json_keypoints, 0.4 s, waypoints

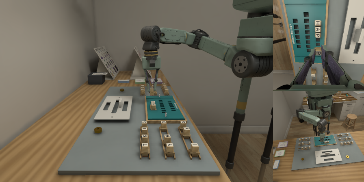R 588 -188 111, -3 0 -100, 98 -22 -3, 17. Base. Camera 811 582 340, -18 -94 -30, -98 19 -2
{"arm": {"points": [591.2, -188.0, 231.2, 569.7, -184.3, 111.7, 606.1, -192.3, 110.8]}, "base": [0.0, 0.0, 0.000]}

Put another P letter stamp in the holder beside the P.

{"arm": {"points": [592.9, -165.2, 200.3, 574.1, -161.2, 80.8, 605.3, -168.1, 79.9]}, "base": [-0.5, 0.2, 0.000]}
